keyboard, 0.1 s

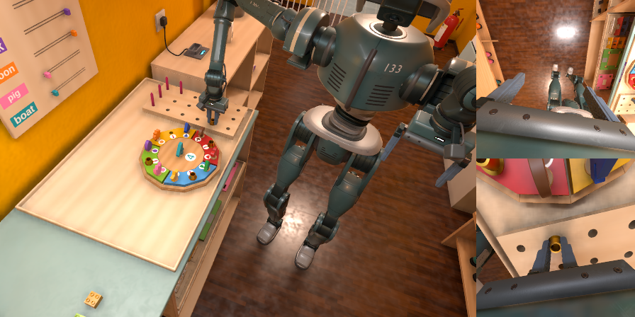R -23 862 966, 0 100 1, -94 0 33, 19. L 429 474 426, 0 100 0, -83 0 55, 110. Base. Camera 911, 7 75 66, 100 -10 0

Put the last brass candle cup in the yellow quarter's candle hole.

R> a2 r16 s1 x19
